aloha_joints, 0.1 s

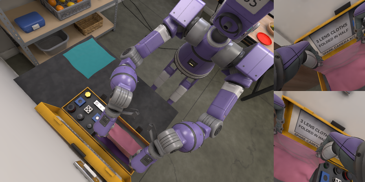R joints 80 15 -37 76 27 -81 32, 667 -88 973, 0 11 -99, 100 1 0, 0, tips 15 43 124, 22 50 126, 7 50 127, -13 47 122. L joints 80 14 -37 76 26 -81 35, 665 78 973, 0 -11 -99, -100 -1 0, 0, tips 15 -44 124, 23 -51 126, 8 -51 128, -13 -47 122. Torso joints 449. Base. Camera 745 -28 1663, -44 -12 -89, -64 74 21
[1.395, 0.242, -0.652, 1.325, 0.457, -1.418, 0.606, 0.00, 0.015, -0.044, 0.124, 0.023, -0.051, 0.126, 0.008, -0.051, 0.128, -0.013, -0.047, 0.122, 1.393, 0.257, -0.637, 1.320, 0.475, -1.406, 0.566, 0.00, 0.015, 0.043, 0.124, 0.022, 0.050, 0.126, 0.007, 0.050, 0.127, -0.013, 0.047, 0.122, 0.449, 0.000, 0.000, 0.000]

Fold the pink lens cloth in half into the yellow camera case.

[1.400, 0.226, -0.656, 1.257, 0.451, -1.365, 0.587, 0.01, 0.019, -0.075, 0.108, 0.018, -0.030, 0.116, 0.005, -0.038, 0.120, -0.013, -0.047, 0.122, 1.400, 0.239, -0.642, 1.251, 0.467, -1.355, 0.547, 0.00, 0.020, 0.073, 0.107, 0.018, 0.029, 0.115, 0.006, 0.037, 0.119, -0.013, 0.047, 0.122, 0.449, 0.000, 0.000, 0.000]
